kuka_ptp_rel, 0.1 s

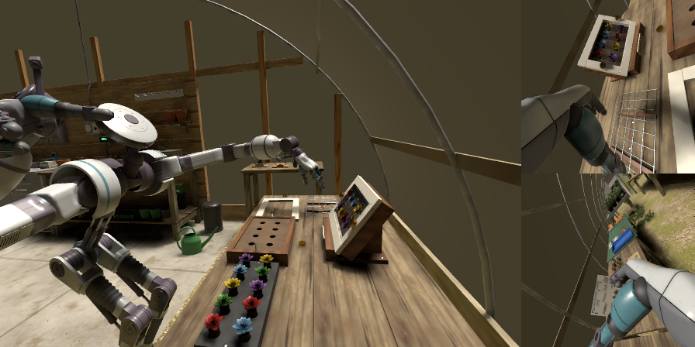R joints 37 80 47 129 42 -98 142, 573 -613 471, 98 -4 -17, -8 -97 -22, 119, tips 21 -14 152, 30 130 154, 6 130 155. L joints 136 54 -93 80 88 -54 -24, 939 378 141, 27 27 -93, -71 71 0, 72, tips 22 7 153, 22 -116 155, 8 -54 93. Torso joints 289. Base. Camera 951 -925 445, -22 96 -18, 98 21 -6

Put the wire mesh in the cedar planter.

R: PTP_REL {A1 0.04, A2 -0.06, A3 0.10, A4 0.05, A5 0.02, A6 -0.08, A7 -0.07}
L: PTP_REL {A1 -1.18, A2 -0.77, A3 0.21, A4 -1.39, A5 -0.08, A6 0.92, A7 -0.71}
L: GRIP(59.5)
L: SET_thumb({thumb_x 0.1, thumb_y -3.0, thumb_z -0.6})
L: SET_index({index_x -0.2, index_y 3.7, index_z -0.5})
